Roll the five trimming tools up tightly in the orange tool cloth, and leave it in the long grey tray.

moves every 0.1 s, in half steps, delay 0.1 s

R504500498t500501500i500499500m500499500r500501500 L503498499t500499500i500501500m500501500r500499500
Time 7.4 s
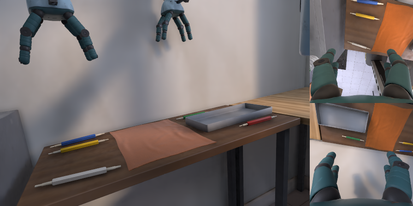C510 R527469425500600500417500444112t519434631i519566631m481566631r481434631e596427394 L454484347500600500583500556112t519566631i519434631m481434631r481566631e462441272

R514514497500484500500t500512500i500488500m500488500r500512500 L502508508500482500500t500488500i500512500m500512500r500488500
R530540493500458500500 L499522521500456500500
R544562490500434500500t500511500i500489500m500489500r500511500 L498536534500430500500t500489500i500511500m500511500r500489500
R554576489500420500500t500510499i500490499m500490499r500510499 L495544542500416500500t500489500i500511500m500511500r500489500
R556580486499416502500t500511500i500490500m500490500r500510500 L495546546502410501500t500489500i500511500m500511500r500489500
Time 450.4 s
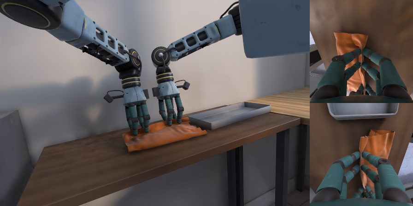C510 R516542395508598480537479410000t519492632i519507633m481506633r481491632e584463400 L488542380508598481464521591000t519509632i519493632m481492632r481508632e461462323

hold
hold
L501498498
hold
hold
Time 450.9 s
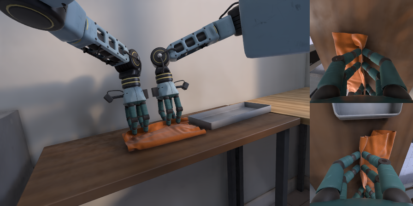C510 R515542396508598480537479410000t519492632i519507633m481506633r481491632e583464399 L487543382508598481464520591000t519509632i519493632m481492632r481508632e462462324

hold
hold
hold
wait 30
R502500501 L500500500
R500504504504502502500 L500504504502500501500
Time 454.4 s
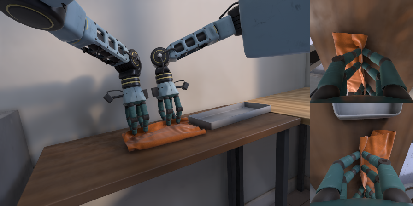C510 R515542396508598481537479410000t519492632i519507633m481506633r481491632e583464399 L487543382508598481464520591000t519509632i519493632m481492632r481508632e462462323

R496508511507502504500 L498508508505500503500
R496512516510500503500 L496510511507500504500
R494512519510500503500 L495512513509500505500
R494512519510500503500 L495512513511500504500
R494512519511500506500i500476487m500476486r500523488 L495514513511500504500t500485493
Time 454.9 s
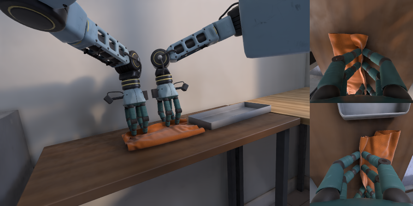C510 R514544399506599484537483409000t519492632i519507633m481506633r481491632e583464399 L487544384506598484463517591000t519509632i519493632m481492632r481508632e462463324

R493510517509500505500t500510494i500483490m500484490r500517491 L496510511510500503500t500490495i500515491m500514492r500485492
R495506513509500505500t500500497i500497496m500498496r500504496 L496506511507500504500t500499498i500502497m500502497r500498497
R496502511508500502500t500493499i500508498m500508498r500494499 L497502510507500504500t500506499i500492499m500493499r500507499
R499502511510500503500t500497500i500505499m500505499r500497499 L497502510507500504500t500504500i500494500m500495500r500505500
R499502506515500506500t500492500i500510500m500510499r500491500 L499502506515500506500t500508501i500490500m500491501r500509501
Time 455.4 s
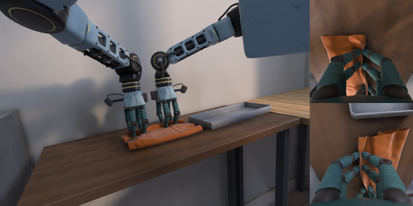C510 R513546402504599489537489408000t519491631i519507631m481508632r481491631e582464399 L485546386504599489463512592000t519509631i519493631m481492631r481508631e462463324

R502502501522500510500t500495500i500506500m500506500r500495500 L500502500523500508500t500504500i500494500m500494500r500505500
R503502495528500511500i500504500 L503502495528500511500m500496500
R503502495530500512500t500499500e509468505 L503502495530500512500m500499500r500501500
R498502508522500510500 L498500508523500508500
R492500523 L493502521m500499501
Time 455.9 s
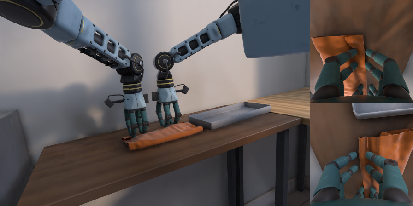C510 R512547403498600504537504407017t519483631i519516631m481517631r481483631e584461400 L485547388498600504463496593017t519517631i519483631m481484630r481516631e459461320

R487500536 L490500535506500501500
R486498542 L487500541
R486494542 L486494542
R486486538 L486486538
R490468526 L489466528e514488517
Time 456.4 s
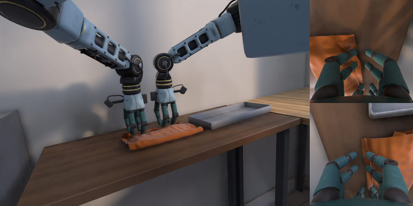C510 R510547410496600509537510408018t519483631i519517631m481517631r481483631e582461399 L483547394496600509463490592017t519517631i519483631m481483631r481517631e460462322

R493450512t500493500i500507500m500507500r500493500 L491450513t500506500i500494500m500494500r500506500
R501442478495500497500t500482500i500519500m500519500r500481500 L478448479496500498500t500516500i500484500m500484500r500516500
R506444444489500494500t500471500i500530500m500529500r500470500 L459456441490500497500
R507452417485500494500t500471500i500531500m500530500r500470500 L445464413487500495500
R506460405485500494500 L437472399485500494500t500504500
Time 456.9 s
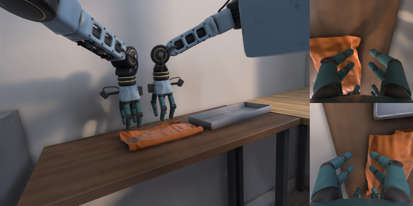C510 R509539410497600507537508408049t519467631i519531631m481532631r481469631e582457399 L479540394497600508463491592041t519529631i519472631m481472632r481528631e459458321

R504472402 L435478394487500495500
R500482400493500496500 L435484394r500501500
R498490399r500498500 L435490394
R497494405 L438494397
R499496431r500499500 L454498422
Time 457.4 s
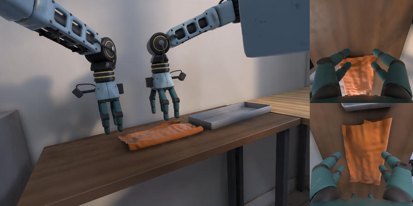C510 R509533392499600501537501407089t519447631i519553631m481552631r481448631e582453399 L466535375500600502463498593049t519533631i519467631m481467631r481533631e449455303

R500498459
R502500483
hold
hold
hold
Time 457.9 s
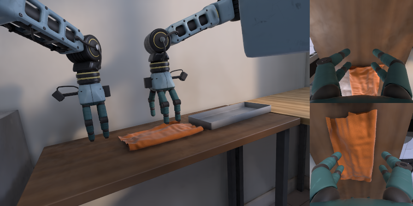C510 R509533383500600501537501407090t519447631i519553631m481552631r481447631e580453397 L461535365500600501463499593049t519533631i519467631m481467631r481533631e446455294

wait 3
L503498499
hold
hold
R505510482481500494500
R509520466466500488500
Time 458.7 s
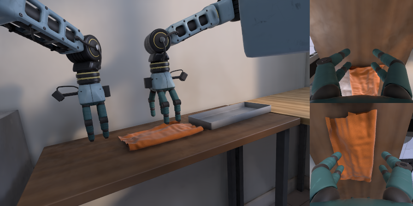C510 R509533383500600500537500407090t519447631i519553631m481552631r481447631e580453397 L461535365500600500463500593049t519533631i519467631m481467631r481533631e446455293

R510532465462500486500 L503498499
R508534473472500489500
R507536483
R506532489
R507522488
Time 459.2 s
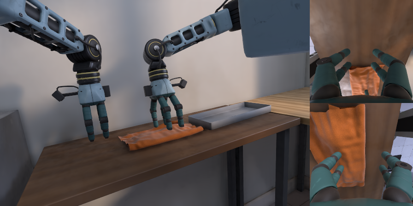C510 R510539377508598481537480409090t519447631i519553631m481552631r481447631e578460397 L461535365500600500463500593049t519533631i519467631m481467631r481533631e446455293

R509512484
R512504479
R512500477
R513500473
R512496474t500498500i500502500m500503500r500498500
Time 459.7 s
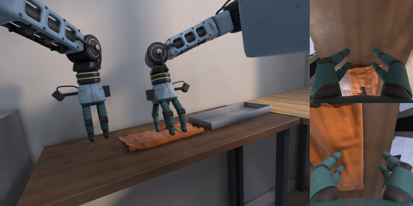C510 R512542374508598481537480409090t519447631i519553631m481552631r481447631e578461397 L461535365500600500463499593049t519533631i519467631m481467631r481533631e446455293

R508486481505500503500
R503476495511500506500t500498500m500502500
R498474512517500507500
R492478527522500510500
R488486539525500509500
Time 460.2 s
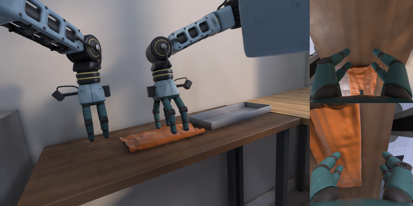C510 R512539373505599487537486408094t519445631i519555631m481555631r481445631e579458397 L461535365500600500463500593049t519533631i519467631m481467631r481533631e446455293

R487490541525500509500
R490494531519500508500
hold
hold
hold
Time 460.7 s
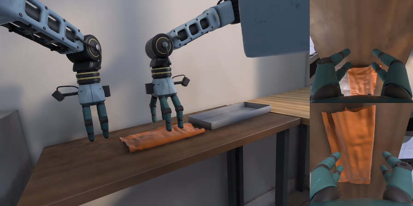C510 R509537379500600500537500407094t519445631i519555631m481555631r481445631e579455397 L461535365500600500463500593049t519533631i519467631m481467631r481533631e446455293

hold
R503512499t500501500i500498500m500499500r500501500 L506498510500514500500t500506500i500494500m500494500r500506500e506494519
R503524499i500499500 L509498521500528500500t500511500i500489500m500489500r500512500
R503536499 L511498529500538500500r500511500
R502540501 L513498534499544502500i500493500
R502542501 L513498534499544502500
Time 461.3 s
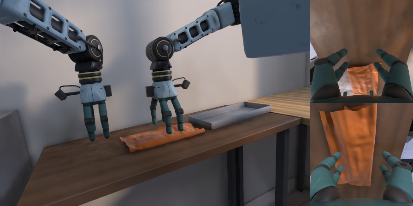C510 R509540379500600500537500407092t519446631i519554631m481554631r481446631e578456397 L461535367500600500473500596066t519542631i519459631m481459632r481541631e447454296

R503540499 L513498535501546503500
R503528499500500500500 L513498534502546501500
Rt500501500 L513498535502546501500
R502506501t500505501i500494501m500494501r500506501 L513498535502546501500
Rt500509501i500487501m500487501r500513501 L515498535502546501500
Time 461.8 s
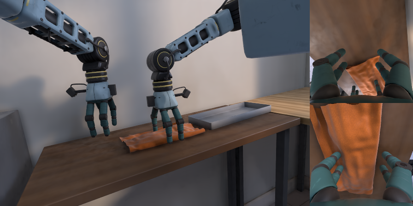C510 R509547379500600500537500407092t519446631i519554631m481554631r481446631e577460396 L463535374499600500504500600071t519544631i519456631m481456632r481544631e449455303

R501500503t500512501i500482501m500483501r500518501 L513498534502546501500
R501498503t500510500i500484500m500485500r500516500 L513498535502546501500
R500498504t500510499i500487499m500486499r500514499 L513500534502546501500
Rt500511499i500487498m500487498r500513498 L514500533502542501500
R500500504t500509499i500491498 L510500524502532501500
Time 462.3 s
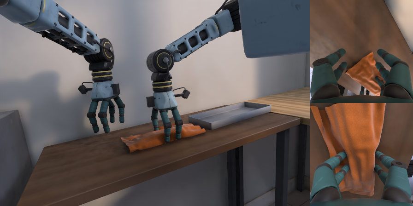C510 R509547380500600500537500407060t519460632i519536632m481537632r481463632e577460396 L465535381499600501534499594071t519544631i519456631m481456632r481544631e452456309

Rt500507499 L506498515
R500500504t500501500i500500499m500499500r500501500
R500500504t500497500i500505500m500504500r500495500
R500500504t500493501i500510501m500509501r500491501
R500500504t500496500i500507501m500506500r500494500
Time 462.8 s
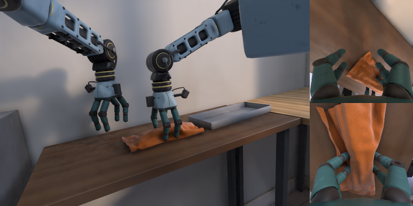C510 R509547381500600500537500407047t519467631i519530630m481531631r481470631e577460396 L466535384499600501547499588071t519544631i519456631m481456632r481544631e453457312

R499498506m500505500
R501498507t500501500i500499500m500499500r500501500
R501498507t500505499i500492499m500492499r500508499
R501500507t500508499i500486498m500485498r500514498
R499500506t500511498i500483497m500482497r500517497
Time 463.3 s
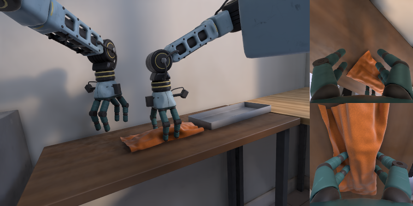C510 R508547382500600500537500407054t519465631i519535631m481535631r481466631e577461396 L466535385499600502547499588071t519544631i519456631m481456632r481544631e453457312

R499500506t500511499i500484497m500484497r500515497
R500500504t500506500i500492499m500491499r500509499
Rt500504500i500495500m500495500r500505500
Ri500499501r500503501
Rt500501501i500500501m500498501r500502501
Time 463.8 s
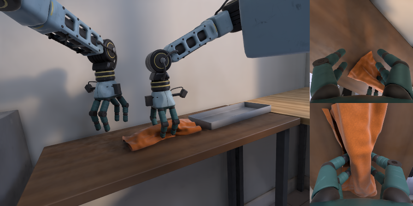C510 R508547383500600500537500407028t519476630i519520629m481521629r481479629e577461396 L466535384499600502547499588071t519544631i519456631m481456632r481544631e453457312

R502502501i500501501m500499501r500501501
hold
Rm500499500r500501500
Rr500501500
hold
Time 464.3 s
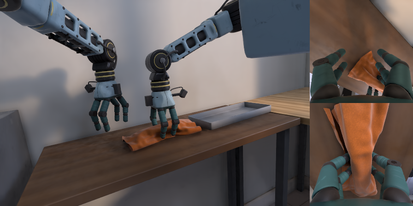C510 R508547383500600500537500407029t519476631i519521630m481522631r481478631e577461396 L466535384499600502547499588071t519544631i519456631m481456632r481544631e453457312

Rm500499500
hold
Rr500501500
Ri500500501
Rr500501500
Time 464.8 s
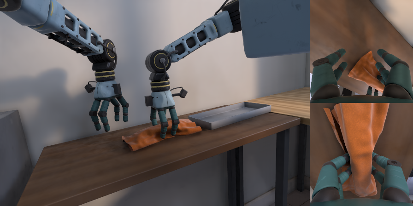C510 R508547383500600500537500407029t519476631i519522630m481523631r481478631e577461396 L466535384499600502547499588071t519544631i519456631m481456632r481544631e453457312

hold
hold
Rr500501500
hold
hold
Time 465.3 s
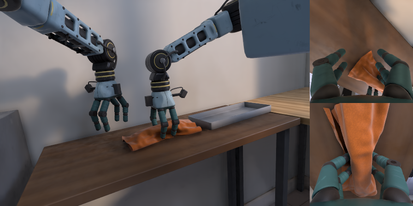C510 R508547383500600500537500407030t519476631i519523631m481523631r481478631e577461396 L466535384499600502547499588071t519544631i519456631m481456632r481544631e453457312

hold
hold
hold
hold
hold
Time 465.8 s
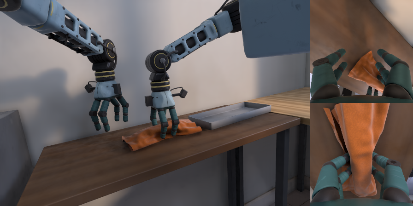C510 R508547383500600500537500407030t519476631i519523631m481523631r481478631e577461396 L466535384499600502547499588071t519544631i519456631m481456632r481544631e453457312

hold
hold
hold
hold
hold
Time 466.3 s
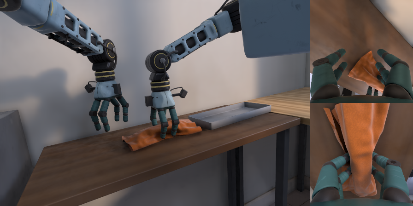C510 R508547383500600500537500407030t519476631i519523631m481523631r481478631e577461396 L466535384499600502547499588071t519544631i519456631m481456632r481544631e453457312

hold
hold
hold
hold
hold
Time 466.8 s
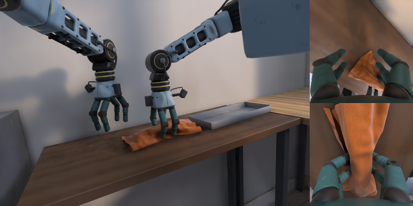C510 R508547383500600500537500407030t519476631i519523631m481523631r481478631e577461396 L466535384499600502547499588071t519544631i519456631m481456632r481544631e453457312

hold
hold
hold
hold
hold
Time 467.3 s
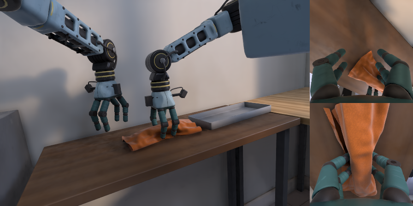C510 R508547383500600500537500407030t519476631i519523631m481523631r481478631e577461396 L466535384499600502547499588071t519544631i519456631m481456632r481544631e453457312

hold
hold
hold
hold
hold
